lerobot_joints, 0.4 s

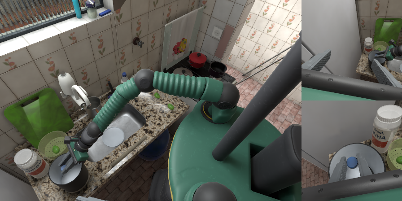R joints -6 80 33 68 115 3 15, 659 179 1021, 46 59 -66, 79 -61 0, 28. L joints 126 80 130 144 -80 53 -172, 403 357 1398, 84 1 -54, -22 -90 -37, 110. Torso joints 873. Base. Camera 219 339 1906, 16 -60 -78, -95 -31 5
{"right_j1.pos": -5.8, "right_j2.pos": 80.4, "right_j3.pos": 33.4, "right_j4.pos": 67.7, "right_j5.pos": 114.6, "right_j6.pos": 3.0, "right_j7.pos": 15.0, "right_grip.pos": 26, "left_j1.pos": 126.4, "left_j2.pos": 80.4, "left_j3.pos": 129.8, "left_j4.pos": 144.4, "left_j5.pos": -80.2, "left_j6.pos": 52.6, "left_j7.pos": -171.8, "left_grip.pos": 100, "t1.pos": 872.5, "forward.pos": 0.0, "left.pos": 0.0, "turn_left.pos": 0.0}

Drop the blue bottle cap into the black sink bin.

{"right_j1.pos": -5.8, "right_j2.pos": 80.3, "right_j3.pos": 33.0, "right_j4.pos": 67.9, "right_j5.pos": 114.8, "right_j6.pos": 3.4, "right_j7.pos": 15.0, "right_grip.pos": 0, "left_j1.pos": 126.4, "left_j2.pos": 80.4, "left_j3.pos": 129.8, "left_j4.pos": 144.4, "left_j5.pos": -80.2, "left_j6.pos": 52.6, "left_j7.pos": -171.9, "left_grip.pos": 100, "t1.pos": 872.5, "forward.pos": 0.0, "left.pos": 0.1, "turn_left.pos": 0.0}
